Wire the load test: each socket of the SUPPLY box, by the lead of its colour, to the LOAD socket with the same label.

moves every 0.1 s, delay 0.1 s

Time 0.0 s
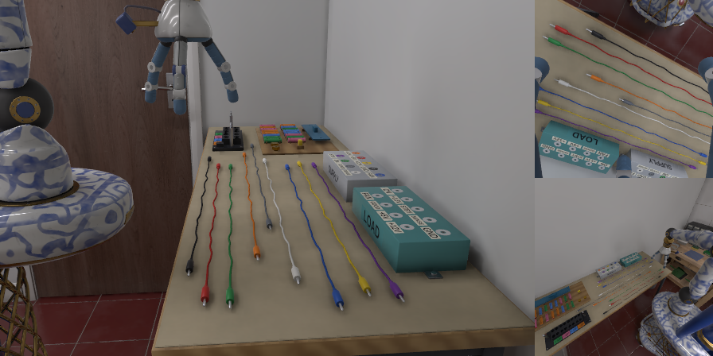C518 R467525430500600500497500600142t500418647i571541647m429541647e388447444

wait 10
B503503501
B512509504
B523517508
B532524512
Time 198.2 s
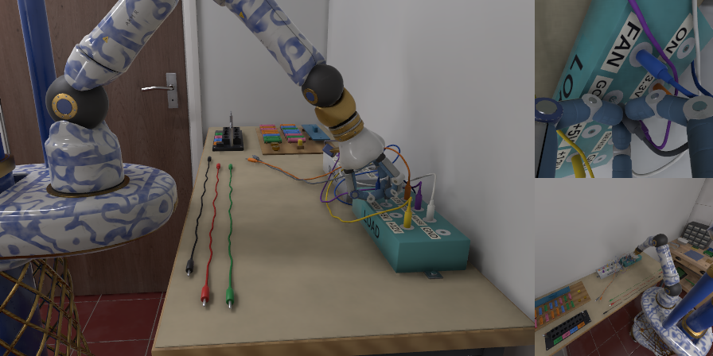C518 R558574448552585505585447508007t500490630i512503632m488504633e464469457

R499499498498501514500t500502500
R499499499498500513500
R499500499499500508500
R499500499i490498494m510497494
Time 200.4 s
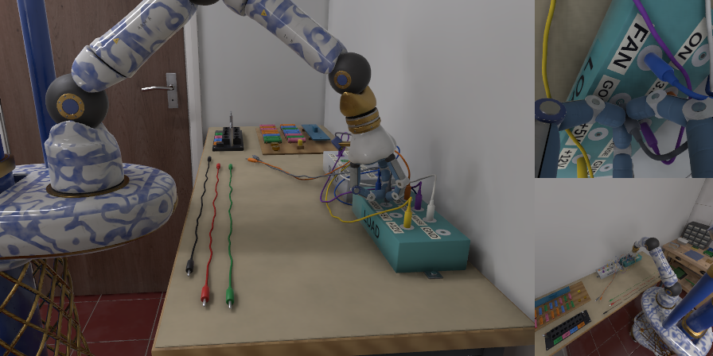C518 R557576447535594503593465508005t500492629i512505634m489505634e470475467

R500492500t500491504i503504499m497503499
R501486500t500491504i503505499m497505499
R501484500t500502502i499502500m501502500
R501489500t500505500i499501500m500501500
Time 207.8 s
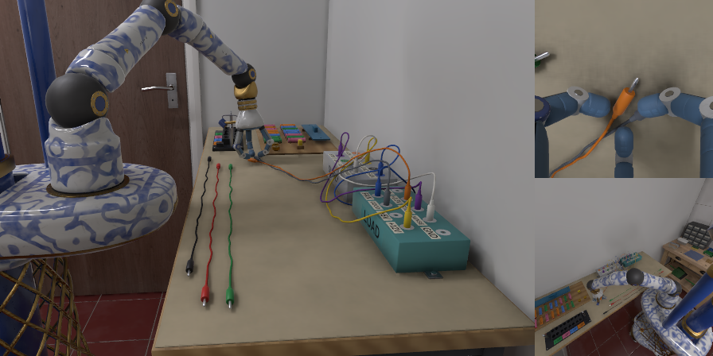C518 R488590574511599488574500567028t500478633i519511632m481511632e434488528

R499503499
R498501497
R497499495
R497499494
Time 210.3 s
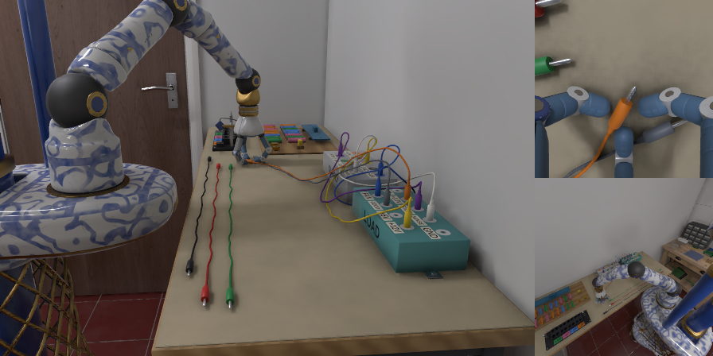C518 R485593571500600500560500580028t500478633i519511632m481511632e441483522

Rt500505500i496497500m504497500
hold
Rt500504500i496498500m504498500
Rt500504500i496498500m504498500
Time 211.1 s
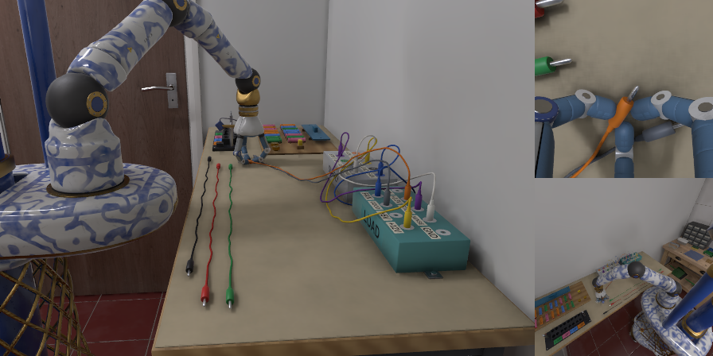C518 R485593571500600500560500580016t500483633i513508633m486509633e441483522

R500500500t500507496i494496495m508495495
hold
hold
R501493500500501500500t500506497
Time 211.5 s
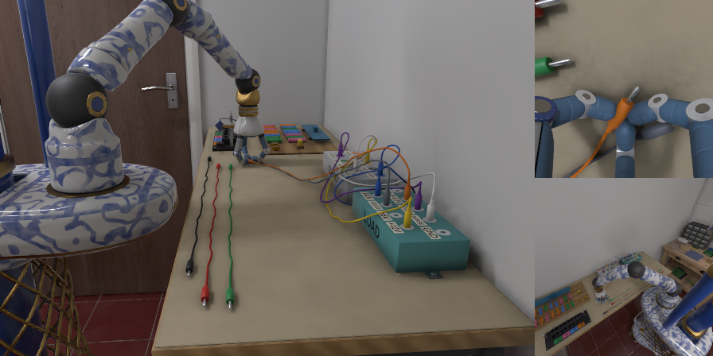C518 R485593571500600500560500580010t500484632i509507630m491507630e441483522

R504488501500503500500
R513487502500508500500
R522490503500514500500
R526495503500517500500
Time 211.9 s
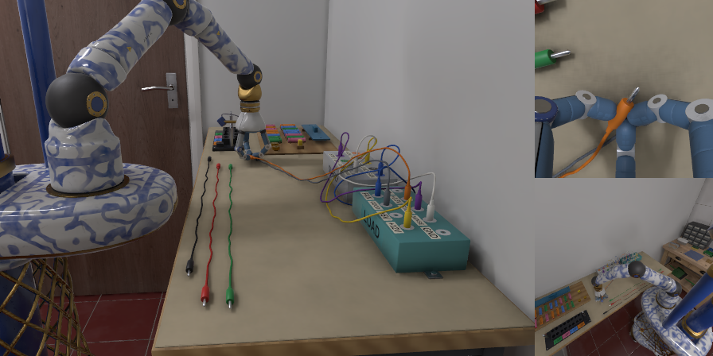C518 R487589572500600500565500576010t500484632i509507630m491507630e441483522

R526498504500518500500
R526499504500518500500
R526500503500517499500
R526500504500517499500
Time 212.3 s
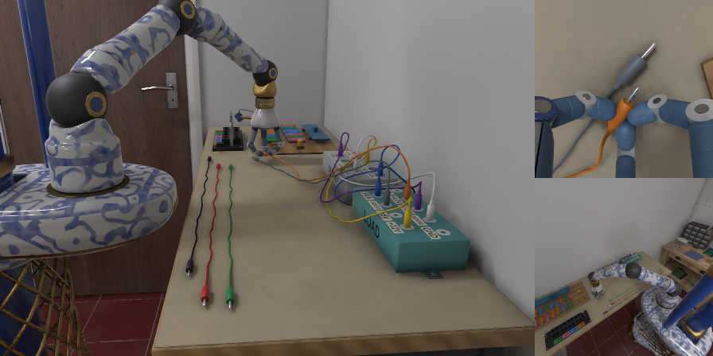C518 R499588574500600500583500556010t500484632i509507630m491507630e446489523

R526501504500518500500
R527504503500518500500
R525506504501516499500
R516510503501511499500
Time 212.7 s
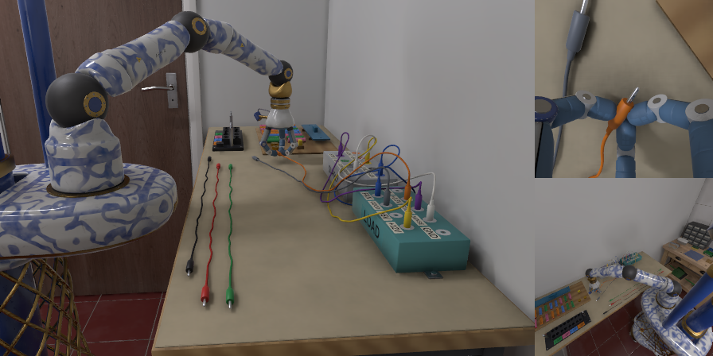C518 R510589575500600499595501533010t500484632i509507630m491507630e453500525

R508512501500506500500t500504498i497497498m502497498
R503508500t500502499i499499499m501499499
R501503500t500499500i501500500m499500500
Ri502500500m499501500
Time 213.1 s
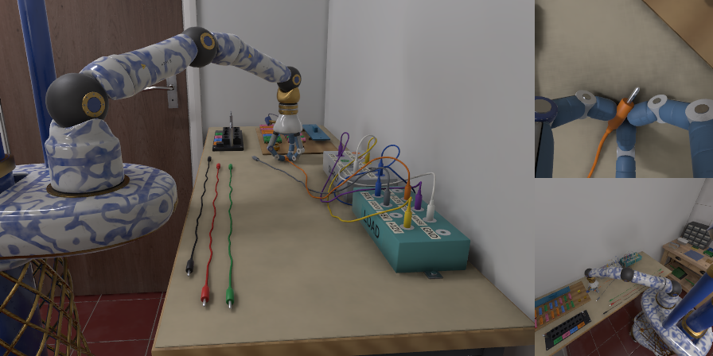C518 R515593576500600499598500522010t500484632i509508630m491508630e456507525

Rt500498500i502501500m498501500
Rt500498499i503501500m497501500
Rt500494499i506503500m493503500
Rt500496500i507503501m493502501
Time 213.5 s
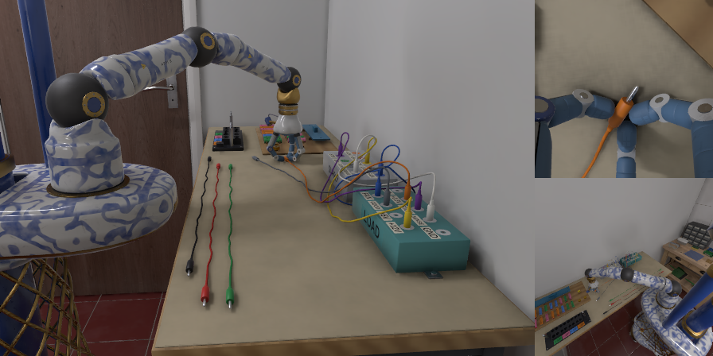C518 R515593576500600499598500522014t500482633i511508630m489509630e456507525

Ri506502502m494502502
hold
Ri502500501m498500501
R500499500
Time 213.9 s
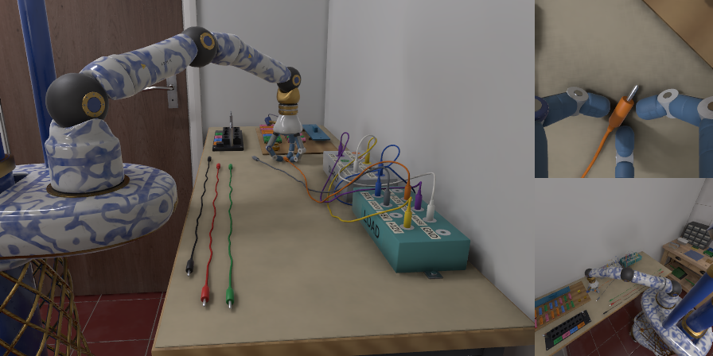C518 R515593576500600500598500522027t500477632i518511632m482511632e456507525

R500498500
R500497500
R500497500
hold
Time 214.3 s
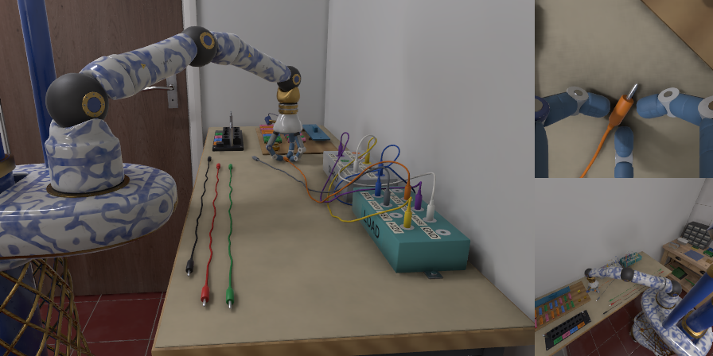C518 R515592576500600500598500522027t500478633i518511632m482511632e456506525

hold
R500499500
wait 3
R500496499502506502500
R500493498504514504500
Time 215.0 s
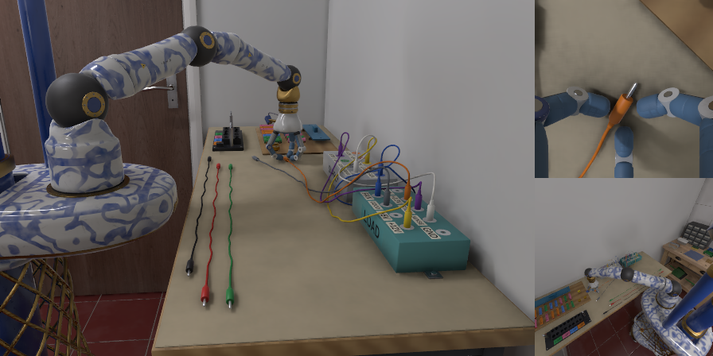C518 R515592576500600500598500522027t500478633i518511632m482511632e456506525

R501491496505521507500
R501491495506527510500e509496491
R502492494507530511500e508494490
R502492493507530511500
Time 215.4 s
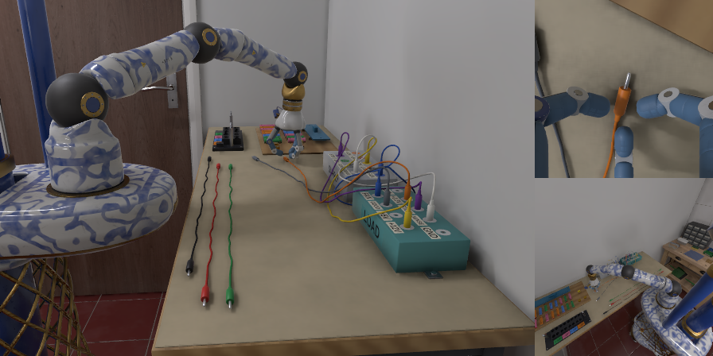C518 R515589575491599508599510493027t500478633i518511632m482511632e459504522

R501492492507530511500
R501493492507530511500
R501494492508530511500
R501495492508530511500
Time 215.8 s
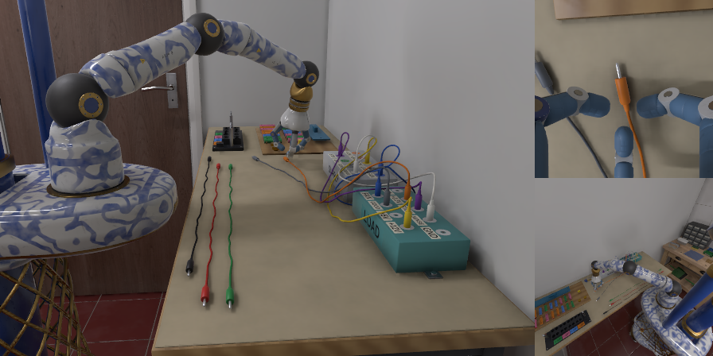C518 R515585573482595524583528452027t500478633i518511632m482511632e462499517

R501495492507530511500
R501496493507529511500
R500498494506526510500
R500500495505521508500
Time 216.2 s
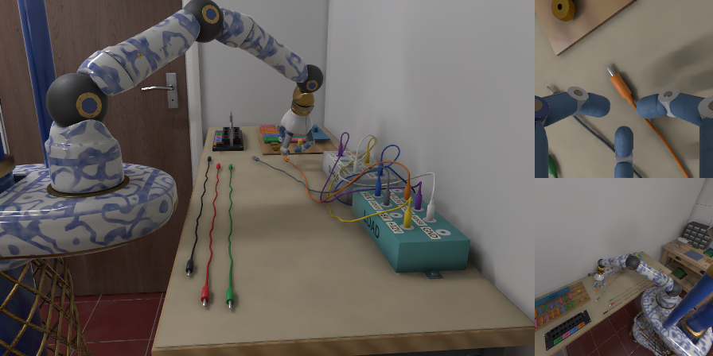C518 R516583570482589543549546426027t500478633i518511632m482511632e462491511

R500503497503516506500
R500505498502511504500
R500504499502506502500
hold
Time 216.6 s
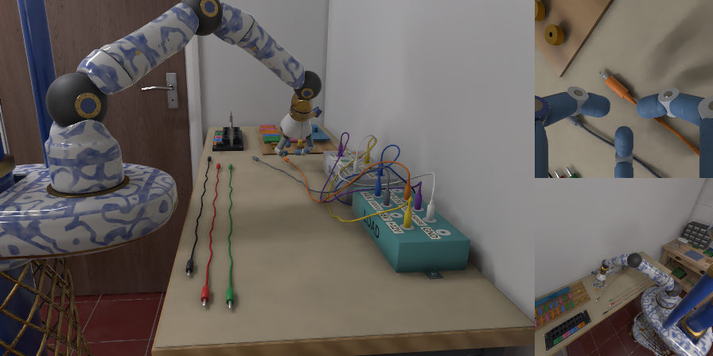C518 R516584569485584552524554419027t500478633i518511632m482511632e463488508

hold
hold
R499501503e497502506
R498503506e497504507
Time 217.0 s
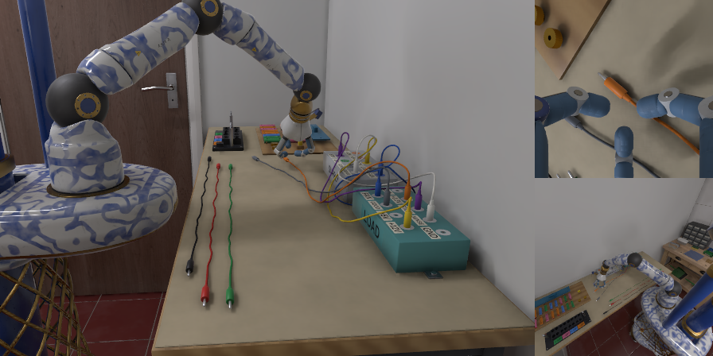C518 R516584569486584553522555419027t500478633i518511632m482511632e463488508

R497506510499499500500e499506506
R496507511
R496508513
R496508512
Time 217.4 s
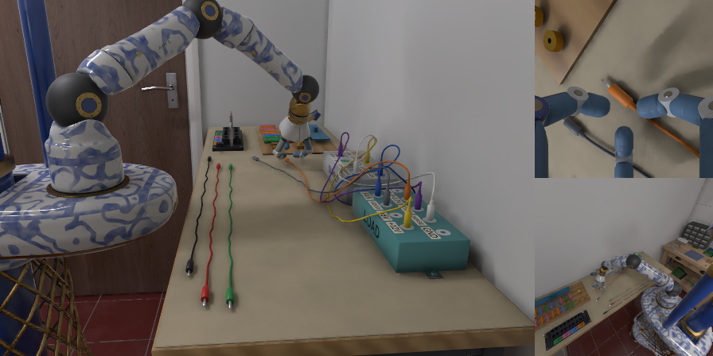C518 R515587573485584552523554419027t500478633i518511632m482511632e462490511

R498507508500499499500
R499507504
R499508502
R500508500
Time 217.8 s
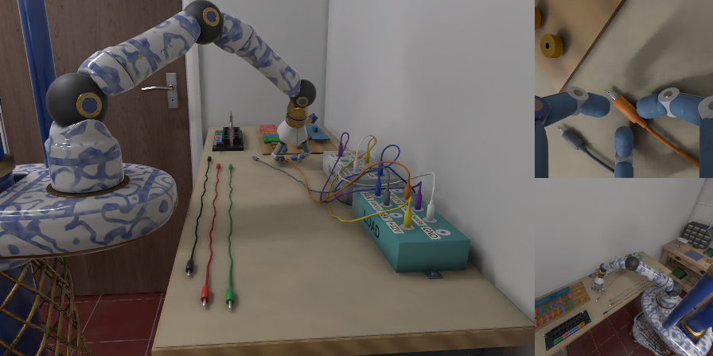C518 R514590576485584552524554419027t500478633i518511632m482511632e462493513

R500505499
R500504500i501501501
Rt500503500i498500501m501501501
Rt500506500i496499501m503500501
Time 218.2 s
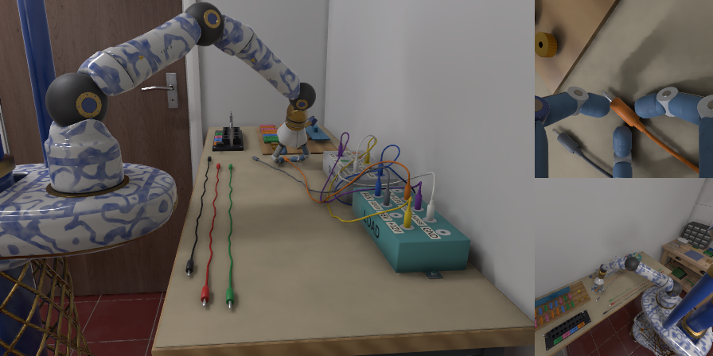C518 R514592576485584552524554419026t500478633i518509631m482509631e463494513

Rm504500501
Rt500504500i496499501m504500501
Rt500504500i496499501m504500501
Rt500504500i495499500m504500500
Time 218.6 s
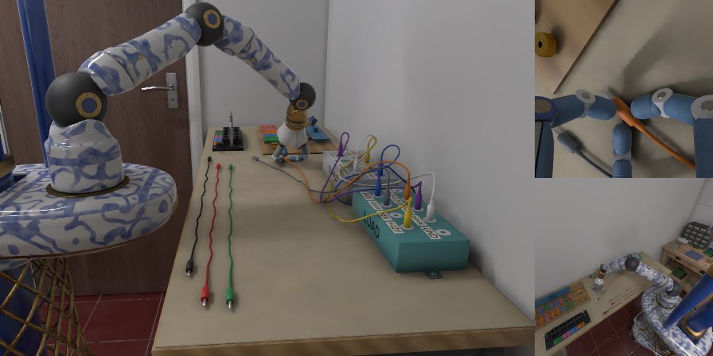C518 R514592576485585551524553419017t500484633i515507632m484507632e463494513

Rt500504500i495499500m505499500
Rt500499500i499501500m505499500
Rt500498500m504499500
Rt500500499i498499499m501500500
Rt500503499i495499498m503500498
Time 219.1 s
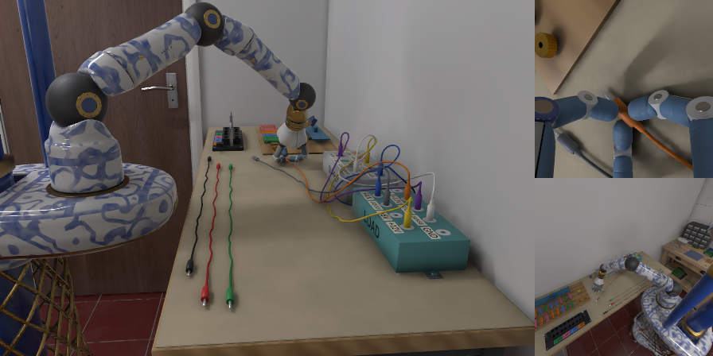C518 R514592577485584552524554419012t500485632i513506633m488505632e463494513

Rt500505498i493498496m505499496
Ri493498496
Ri493497496m506498496
Ri492497495m507498496
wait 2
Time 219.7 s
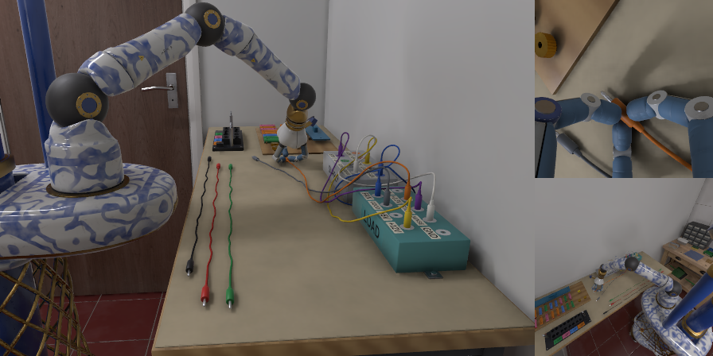C518 R514592577486584552524554419009t500489630i512505632m488505632e463494513

R500499500
R500496500
R500491500t500500501i492498495m508499495
R500486500t500498502i493499496m507499496
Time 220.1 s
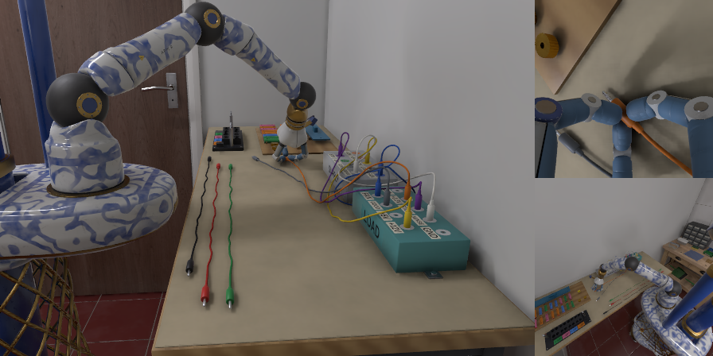C518 R514591577485584552524554419008t500489630i511505632m488505632e463494513

R500479500499498498500
R500472500496494495500
R504459498493489491500t500500501m507499496
R509449494490485487500
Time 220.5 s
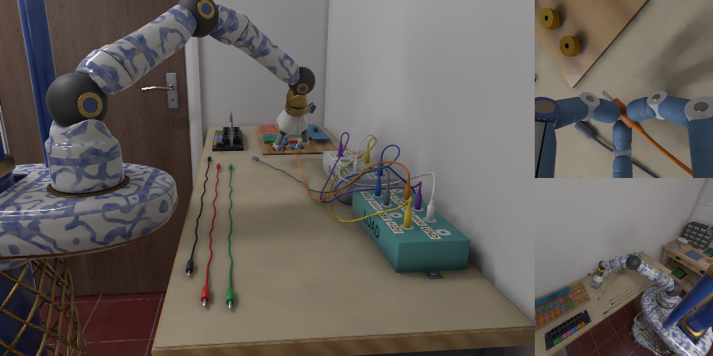C518 R514581576487587548532549419009t500487631i511505632m488505632e460489512

R517448489488483484500
R523453484487481482500t500501500i492499495m508499495
R528460481486479482500t500502499i491498494m508498494
R530466479486479481500
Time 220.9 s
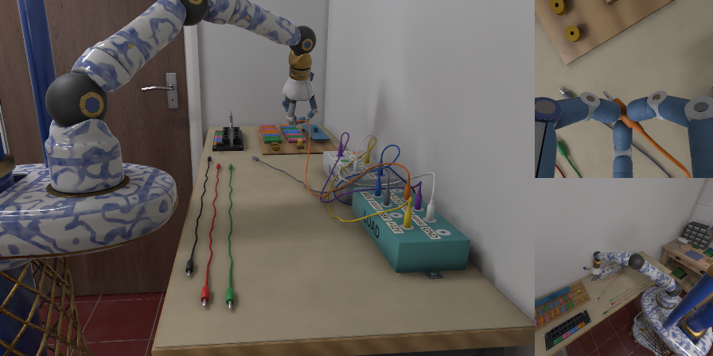C518 R522560571499595530562524425009t500488631i511506632m488506632e454483512

R532474479486479481500
R532480479486479481500t500501500m508498495
R534488480487480481500i491498494e498502504
R535495480487480481500
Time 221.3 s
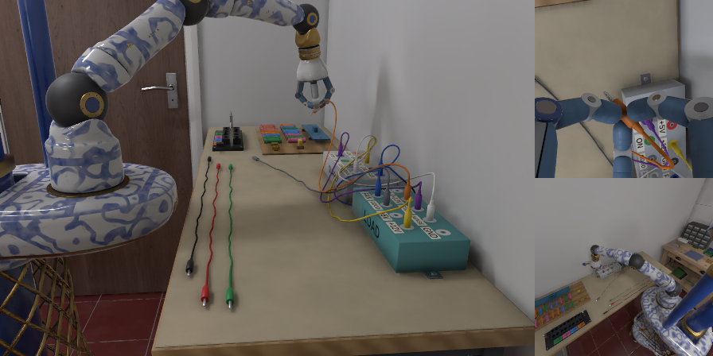C518 R537549561520597514584490447009t500489631i511506632m488506632e454483512

R536503480486479481500t500500501
R537510480486479481500
R536519481487480481500m509499494
R533526482487481481500
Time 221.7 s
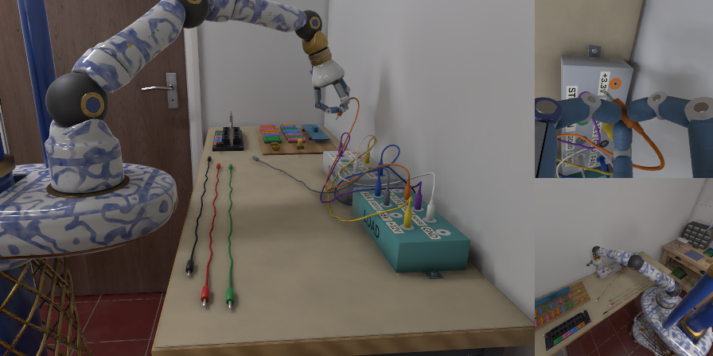C518 R553551553543590506589458479009t500489631i511506632m488506632e454484513

R524532487489484484500
R514535492493488489500
R505531497496493493500
R501523498497496496500
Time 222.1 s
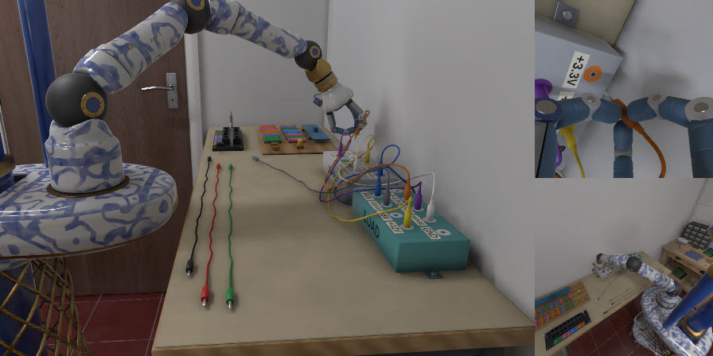C518 R563564548560580505580440504009t500489631i511506632m488506632e455487515

R499512500499498498500t500499501i492499495m508499495
Ri493499496m507499496
hold
Rt500499501
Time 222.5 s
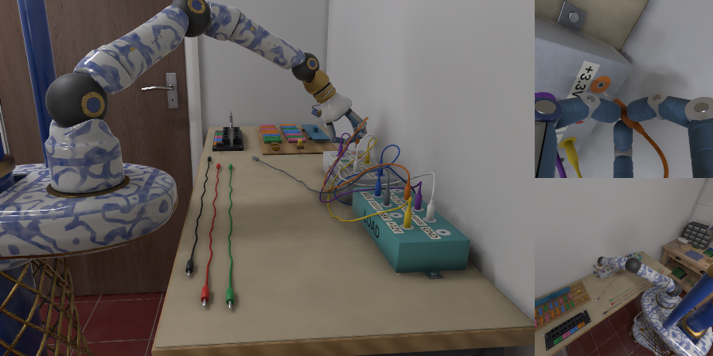C518 R563569548562579505578438507009t500488632i511506632m488506632e455489517

R501501500
R502505500
R502508500
R502506500
hold
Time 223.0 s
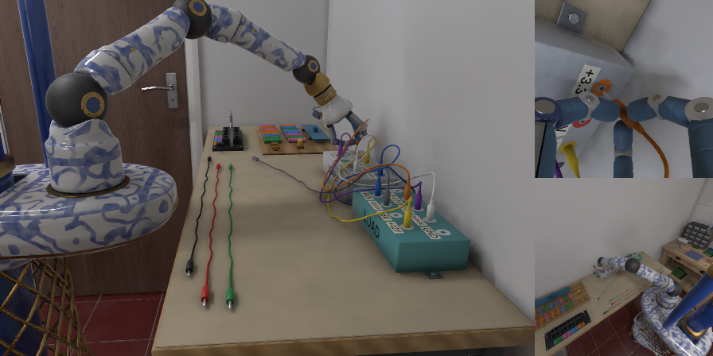C518 R564571548561579505578438507010t500487632i511506632m488506632e455490517

R500501499
R500502499
R500504500
R499504500500500501500
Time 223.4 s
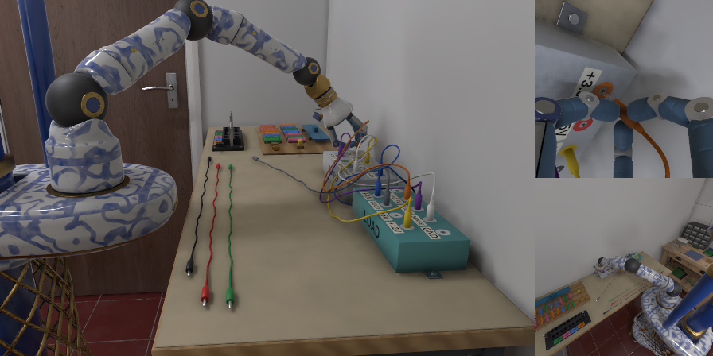C518 R564572548562579505578438507010t500487632i511506632m488506632e456491517

R498502500499500505500
R497499499499500510500t500501500
R497499499499500512500t500503498i494497497m505498497
R497499500499500513500t500503497i494497495m506497496
